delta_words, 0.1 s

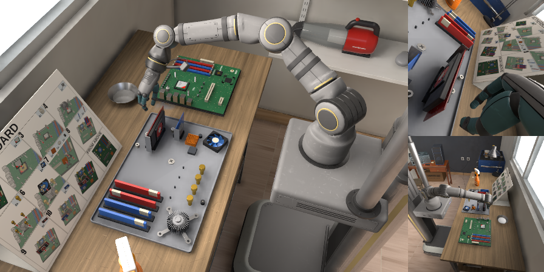R -141 846 850, -1 100 -1, -60 -1 -80, 9, tips 13 24 104, 13 55 105, 5 36 61. Base. Camera 926, 2 76 65, 100 -3 0

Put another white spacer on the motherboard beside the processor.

R left 24 down 11 near 74 ccw 14 close 1t500500500i500499500m500500501 B500500500
